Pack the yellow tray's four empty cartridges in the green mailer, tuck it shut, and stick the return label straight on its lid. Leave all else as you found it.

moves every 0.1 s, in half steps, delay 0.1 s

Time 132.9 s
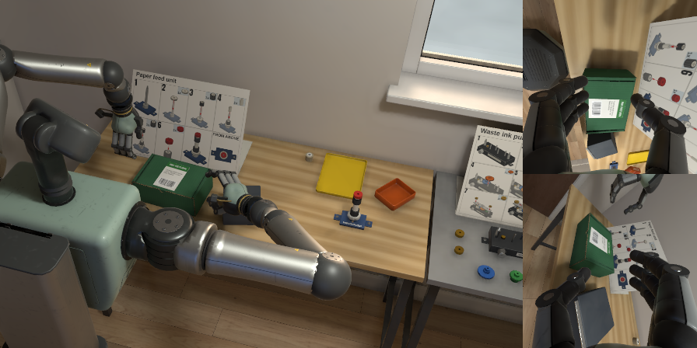C544 R474808550438532572519417553058t500462645i523537647m500537647r477537647e540753431 L401805599505599513532486594063t500541645i523460647m500461647r477460647e331711560

R502494496 L454484515
L477490508
R500498498
hold
R498498498
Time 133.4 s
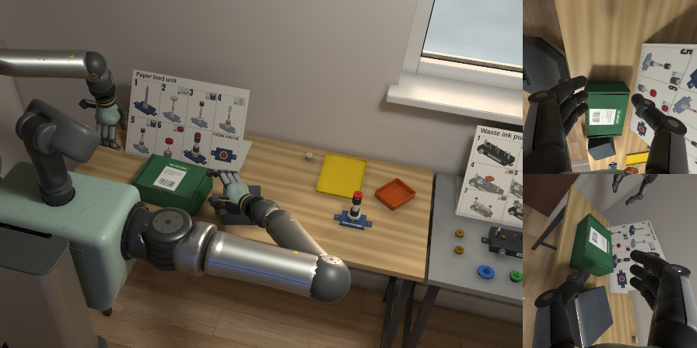C544 R475807550438532572519417553058t500461645i523538647m500538647r477538647e540753430 L393803602505599513532486594064t500541645i523459647m500460647r477459647e327710559

hold
hold
hold
hold
hold
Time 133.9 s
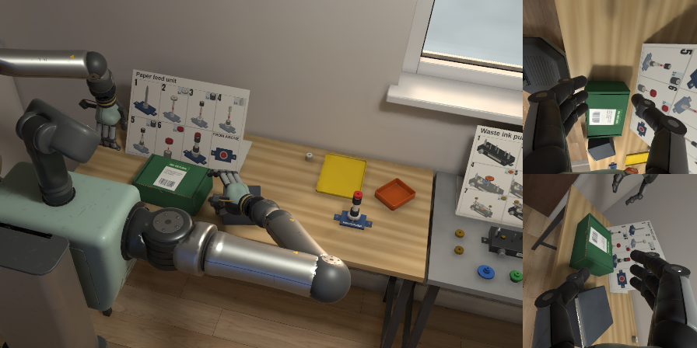C544 R474807550438532572519417553058t500461645i523538647m500538647r477538647e540753430 L393803602504599513532486594064t500541645i523459647m500460647r477459647e327710559

hold
hold
hold
